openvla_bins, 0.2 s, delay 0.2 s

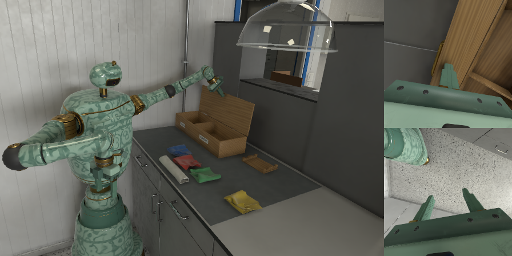R -332 244 1043, -5 94 35, 87 22 -45, 68. L 216 -233 1915, 56 71 42, -66 69 -29, 0. Base. Camera 1644, 5 -94 -34

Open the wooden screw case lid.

128 128 128 128 128 128 158 108 133 112 123 125 145 24 128 128 128
